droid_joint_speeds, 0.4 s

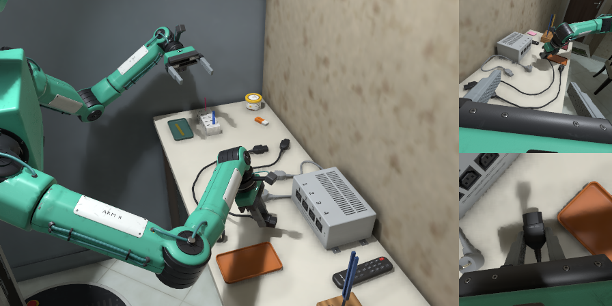R joints 64 27 -79 86 -138 89 -86, 691 -168 55, 35 -25 -90, -58 -81 0, 31. L joints 32 35 4 91 -78 89 -53, 631 317 292, 26 -92 -29, -96 -28 0, 110. Torso joints 644. Camera 303 -1027 975, 26 77 -59, 95 -32 -1

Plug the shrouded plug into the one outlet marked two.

[0.10, 0.04, -0.06, -0.10, 0.13, -0.37, -0.72, 0.81, 0.00, 0.00, 0.00, 0.00, 0.00, 0.00, 0.00, 0.00, 0.001]
